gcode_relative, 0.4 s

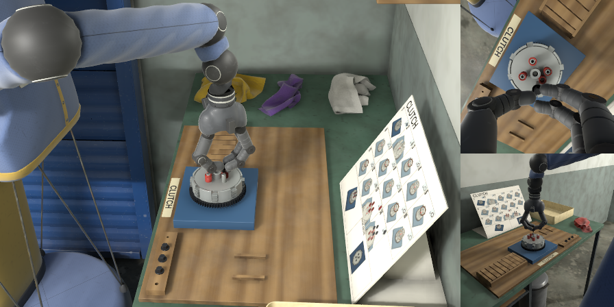R 682 -120 929, 1 0 -100, 75 66 0, 0, tips 0 -14 159, 15 13 161, -15 5 157. Base. Camera 1049 -1318 1805, -23 80 -56, 96 26 -3

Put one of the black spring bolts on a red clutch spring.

G91 G1 X0.5 Y0.5 Z-2.5 A0.0 B0.0 C0.0 S0.0
